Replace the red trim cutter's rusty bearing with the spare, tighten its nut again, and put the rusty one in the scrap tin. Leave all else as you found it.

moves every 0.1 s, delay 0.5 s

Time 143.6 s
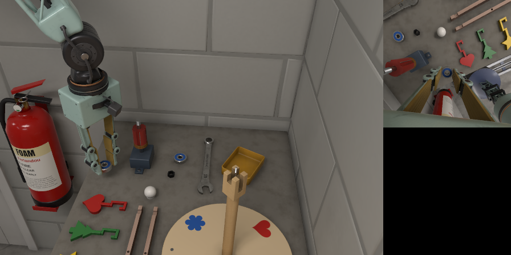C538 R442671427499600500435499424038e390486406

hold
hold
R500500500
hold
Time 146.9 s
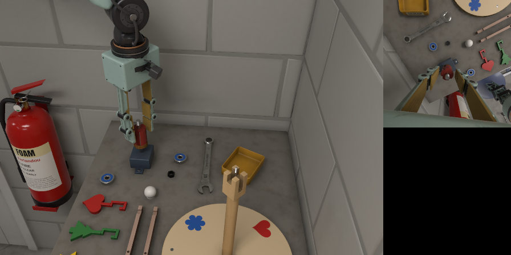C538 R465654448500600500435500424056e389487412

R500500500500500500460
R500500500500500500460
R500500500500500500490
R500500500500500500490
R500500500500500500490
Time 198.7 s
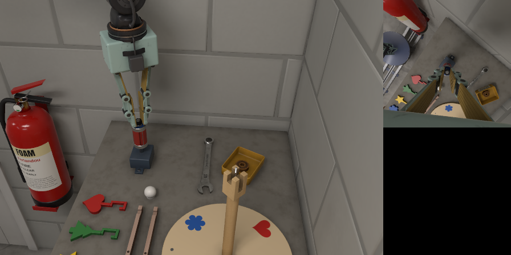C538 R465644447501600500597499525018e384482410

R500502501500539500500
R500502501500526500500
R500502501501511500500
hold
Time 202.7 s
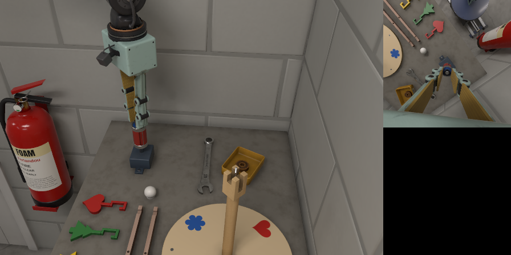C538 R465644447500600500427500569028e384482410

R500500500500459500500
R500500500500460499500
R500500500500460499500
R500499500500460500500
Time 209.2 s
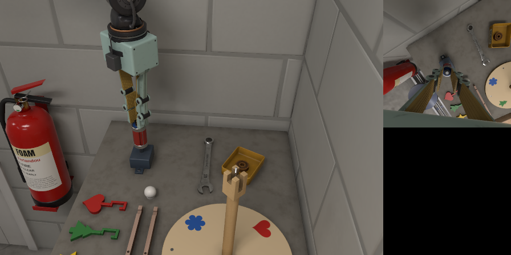C538 R465644447500600500573500431028e384482410

R500500500500459500500
R500500500500459500500
R500500500500460500500
R500500500500460500500
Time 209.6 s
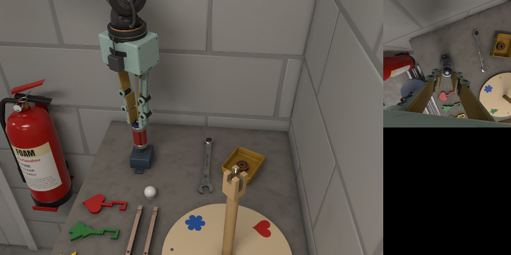C538 R465644447500600500588500452028e384482410

R500500500500460500500
R500500500500459500500
R500500500500459500500
R500500500500460500500
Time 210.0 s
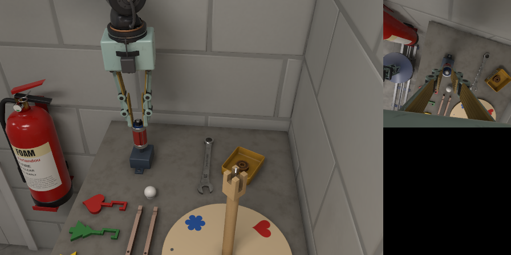C538 R465644447500600500599500512028e384482410

R500500500500460500500
R500500500500460500500
R500500500500459500500
R500500500499459500500
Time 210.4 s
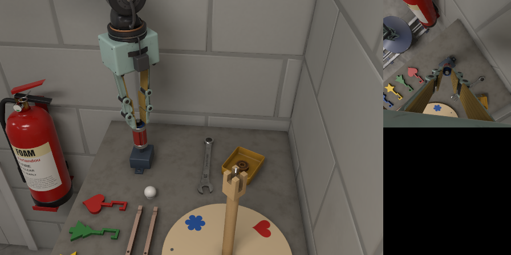C538 R465644447500600500574500568028e384482410

R500500500499460500500
R500500500500460500500
R500500500500459500500
R500500500500459500500
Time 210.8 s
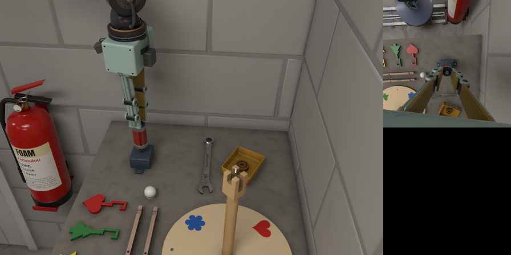C538 R465644447500600500521500598028e384482410

R500500500500460500500
R500500499500460500500
R500500500500460500500
R500500500500459500500
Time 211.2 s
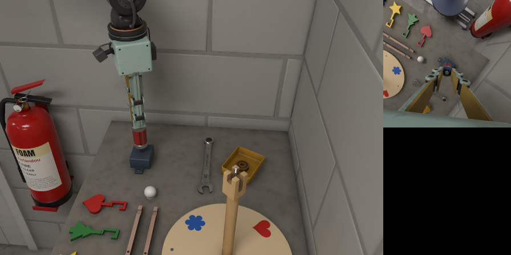C538 R465644447500600500453500588028e384482410

R500500500500459500500
R500500500500460500500
R500500500500460500500
R500500500500460500500
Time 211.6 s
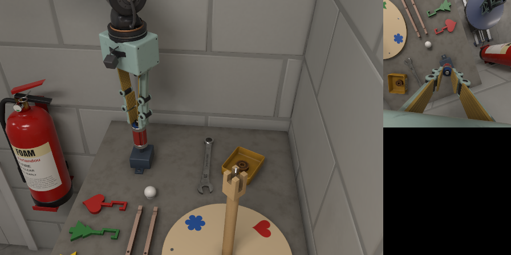C538 R465644447500600500411500545028e384482410

R500500500500459500500
R500500500500459500500
R500500500500460500500
R500500500500460500500
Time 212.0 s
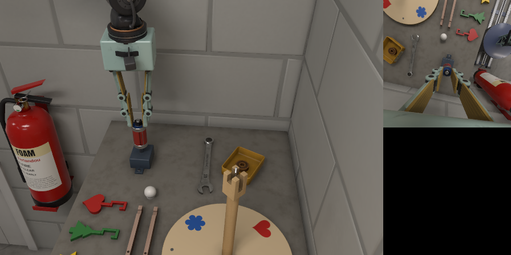C538 R465644447500600500400500492028e384482410

R500500500500460500500
R500500500500465500500
R500500500500480500500
R500500500500494500500
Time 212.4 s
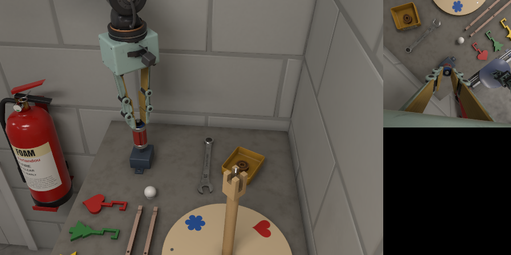C538 R465644447500600500429500430028e384482410

hold
hold
R500500500500500500481
hold
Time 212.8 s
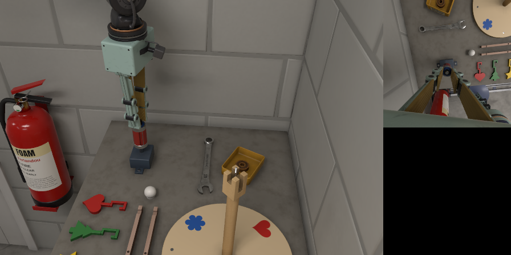C538 R465644447500600500475500403028e384482410

hold
hold
hold
hold
R500500500500505500500
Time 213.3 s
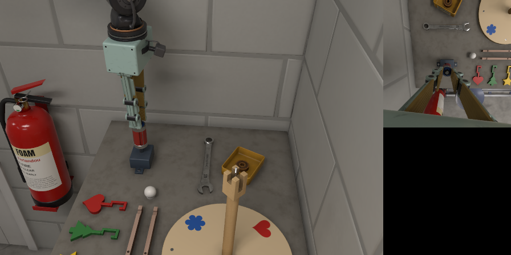C538 R465644447500600500477500403028e384482410

R500500500500521500500
R500500500500535500500
R500500500500540500500
R500500500500540500500
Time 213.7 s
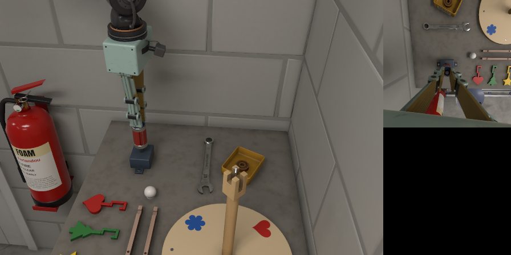C538 R465644447500600500477500403018e384482410

R500500500500541500500
R500500500500541500500
R500500500500540500500
R500500500500540500500
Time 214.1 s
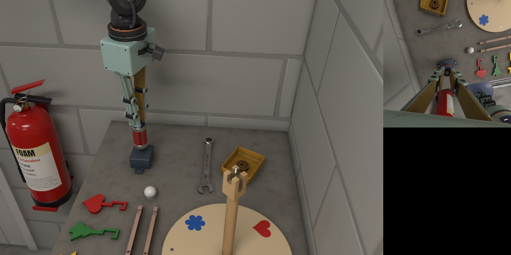C538 R465644447500600500450500413018e384482410

R500500500500540500500
R500500500500540500500
R500500500500541500500
R500500500500541500500
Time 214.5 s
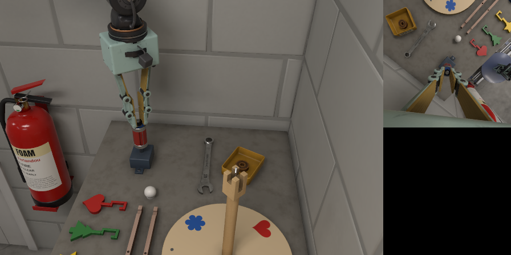C538 R465644448500600500406500466018e384482410

R500500500500540500500
R500500500500540500500
R500500500500541500500
R500500500500541500500
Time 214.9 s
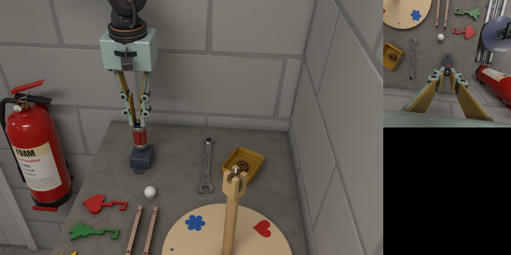C538 R465644448500600500403500526018e384482410

R500500500500540500500
R500500500500540500500
R500500500500541500500
R499500500500541500500
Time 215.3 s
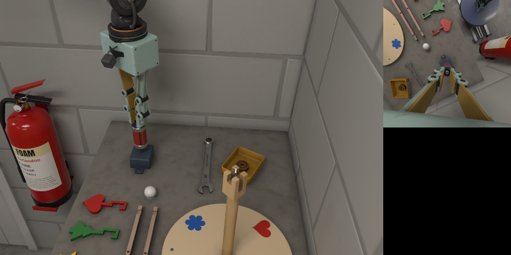C538 R465644447500600500437500577018e384482410

R499500500500540500500
R500500500500540500500
R500500500500540500500
R500500500500541500500
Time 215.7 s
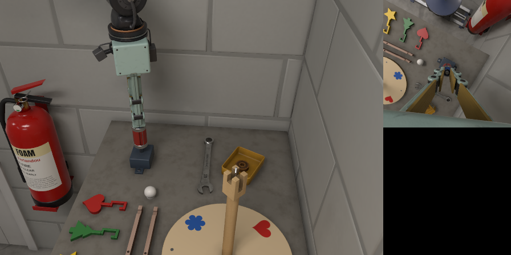C538 R465644447500600500494500600018e384482410

R500500500500541500500
R500500500500540500500
R500500500500540500500
R500500500500541500500
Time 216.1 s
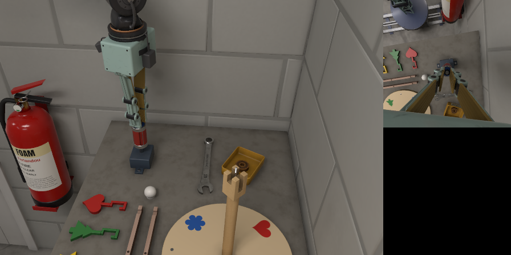C538 R465644447500600500546500589018e384482410

R500500500500541500500
R500500500500540500500
R500500500500540500500
R500500500500541500500
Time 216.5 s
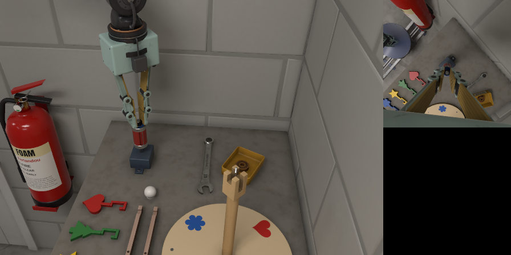C538 R465644447500600500589500546018e384482410

R500500500500540500500
R500500500500532500500
R500500500500517500500
hold
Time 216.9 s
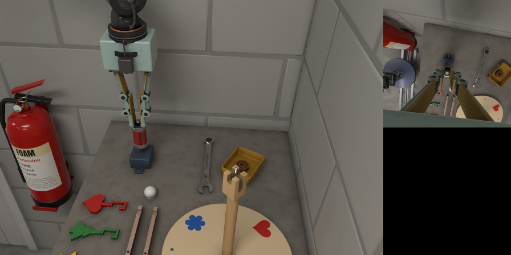C538 R465644447500600500598500478018e384482410

hold
R500500500500499500510
hold
hold
